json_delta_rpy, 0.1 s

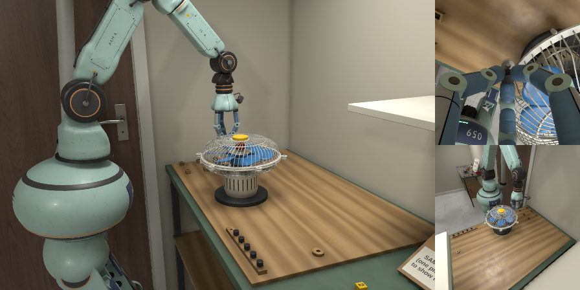R 440 47 188, 0 0 -100, 0 -100 0, 8, tips 0 -12 146, 11 6 146, -10 6 146. Base. Camera 18 -1115 494, 31 91 -27, 94 -33 -3

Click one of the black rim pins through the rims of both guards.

{"arm": {"position": {"x": 0.0, "y": 0.0, "z": -4.0}, "grip": 0.09}}
